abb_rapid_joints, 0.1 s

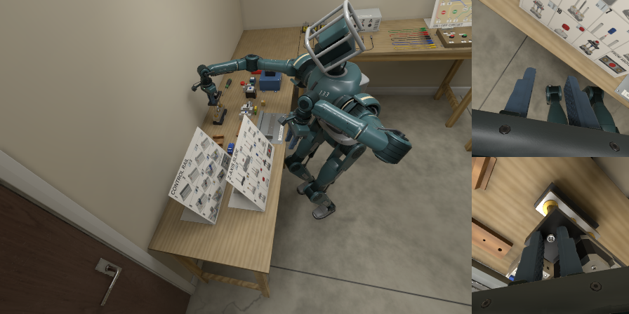R joints 91 49 -78 54 -97 101 -15, 564 -447 1010, 0 0 -100, 33 -94 0, 17. L joints 137 59 -102 121 -69 91 51, 380 217 1160, 30 -6 -95, -19 -98 0, 35. Torso joints 382. Base. Camera 717 807 1912, -11 -64 -76, -92 35 -16
T_ROB_R: MoveAbsJ [90.9,48.9,-78.0,53.8,-97.1,100.6,-15.2], vmax, fine, tool0;
T_ROB_R: g_MoveTo 17.0;
T_ROB_L: MoveAbsJ [137.0,58.6,-101.9,121.1,-68.6,90.6,51.3], vmax, fine, tool0;
T_ROB_L: g_MoveTo 35.0;
Set_torso [381.8];
Set_base [0.0,0.0,0.0];

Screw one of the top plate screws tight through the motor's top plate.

T_ROB_R: MoveAbsJ [90.7,49.0,-78.0,53.7,-97.2,100.3,-15.4], vmax, fine, tool0;
T_ROB_R: g_MoveTo 0.0;
T_ROB_L: MoveAbsJ [137.0,58.4,-101.9,121.0,-68.5,90.7,51.3], vmax, fine, tool0;
Set_base [0.0,0.1,0.0];
